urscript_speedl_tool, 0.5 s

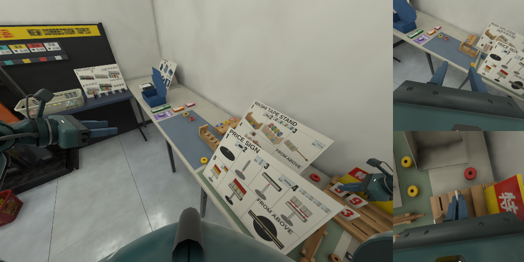R 633 551 272, -27 87 40, 82 0 57, 3. L -287 267 331, 51 48 71, 81 0 -59, 50. Base. Camera 1446, 0 65 76, 100 0 0

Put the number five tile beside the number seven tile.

speedl(in_tool([0.102, -0.018, -0.158, 0.06, 0.02, -0.10]), a=5) # right
rq_move(255) # right
speedl(in_tool([0.000, 0.000, 0.000, 0.00, 0.00, 0.00]), a=5) # left
rq_move(140) # left
set_base([0.000, 0.000, 0.000])
